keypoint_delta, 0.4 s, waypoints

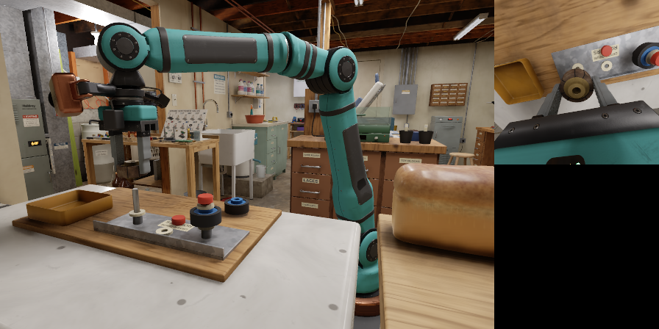R -236 113 562, 0 100 -1, 92 0 -40, 57. Camera 206, 0 19 98, 100 1 0

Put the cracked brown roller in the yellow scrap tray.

R422493531509500496491500504
